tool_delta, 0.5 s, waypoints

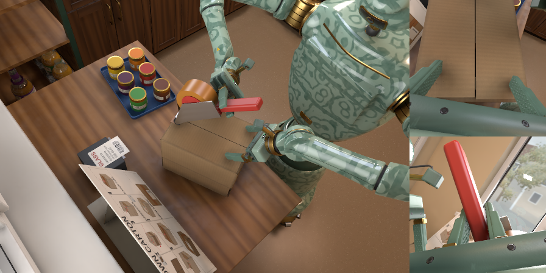R 122 688 499, -10 -30 -95, -63 -72 29, 25. L 184 834 484, -57 72 39, 57 0 82, 109. Base. Camera 1054, 8 86 51, 100 -9 0

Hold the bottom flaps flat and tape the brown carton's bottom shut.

R498500500499500502494 L511483488491495509461 B500501499
